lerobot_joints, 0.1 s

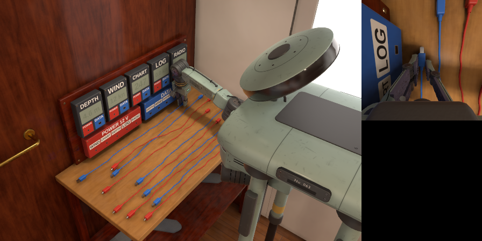R joints 63 83 -73 60 62 -93 84, 797 -427 821, 11 -24 -97, -99 -1 -11, 14. Torso joints 614. Base. Camera -122 740 1832, 50 -62 -61, -78 -62 0
{"j1.pos": 62.8, "j2.pos": 83.1, "j3.pos": -73.3, "j4.pos": 60.2, "j5.pos": 62.3, "j6.pos": -93.2, "j7.pos": 83.5, "grip.pos": 12, "t1.pos": 613.8, "forward.pos": 0.0, "left.pos": 0.0, "turn_left.pos": 0.0}

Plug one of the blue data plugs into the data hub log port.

{"j1.pos": 62.8, "j2.pos": 83.3, "j3.pos": -73.2, "j4.pos": 60.2, "j5.pos": 62.4, "j6.pos": -93.5, "j7.pos": 83.4, "grip.pos": 0, "t1.pos": 613.8, "forward.pos": -0.1, "left.pos": -0.2, "turn_left.pos": 0.0}
